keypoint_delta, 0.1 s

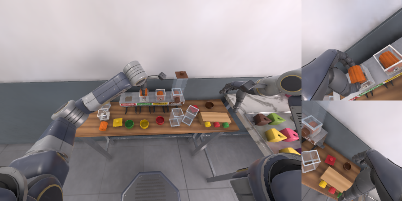R 370 375 325, 0 100 0, -4 0 100, 96, tips 15 -12 123, 21 106 124, 4 106 125, -13 107 122, -28 104 102. L -42 418 441, 0 100 6, 3 6 -100, 41, tips 15 -18 124, 23 -74 125, 6 -74 125, -10 -43 56, -22 -42 51. Base. Camera 1419, 0 76 65, 100 0 0

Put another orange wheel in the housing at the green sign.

R500500500500500500500500500 L500507511500498499500505470t502479495i499510498m500510497r500500500l500500500 B500500500
